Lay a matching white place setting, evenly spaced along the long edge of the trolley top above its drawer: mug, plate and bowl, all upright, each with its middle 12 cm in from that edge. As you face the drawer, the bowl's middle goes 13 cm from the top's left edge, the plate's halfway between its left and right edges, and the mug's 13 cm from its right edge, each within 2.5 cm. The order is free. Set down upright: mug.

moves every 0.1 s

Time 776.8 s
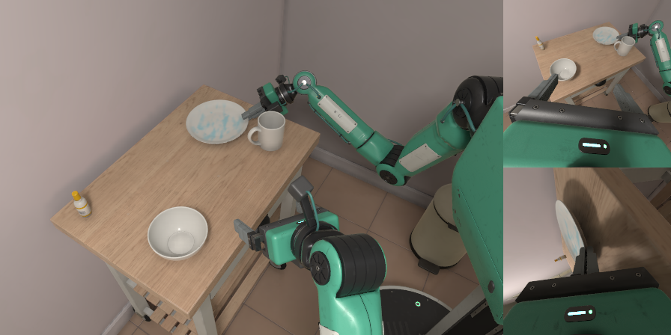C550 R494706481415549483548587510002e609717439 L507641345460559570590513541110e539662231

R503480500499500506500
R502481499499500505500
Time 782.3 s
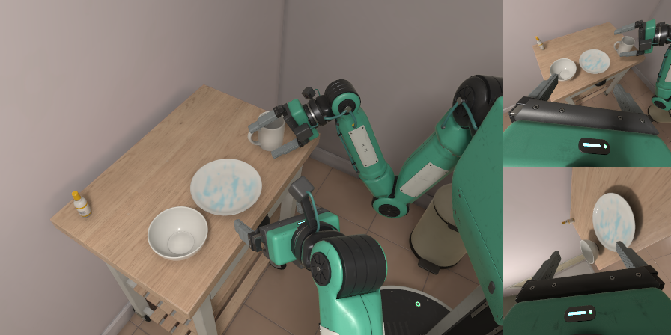C550 R506672420415551483550586510110e601722414 L507641345460559571590513541110e539662232

hold
hold
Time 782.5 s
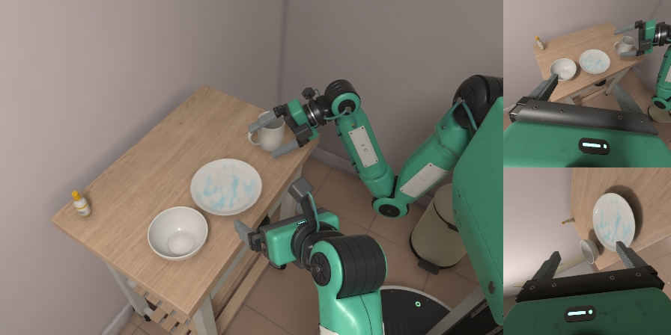C550 R506672420415551483550586510110e601722414 L507641345460559571590513541110e539662232

hold
hold
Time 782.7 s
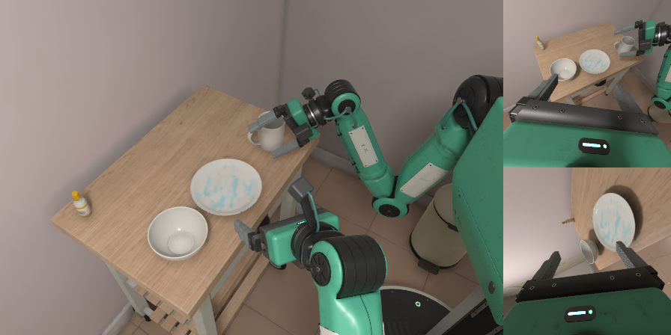C550 R506672420415551483550586510110e601722414 L507641345460559571590513541110e539662232

done
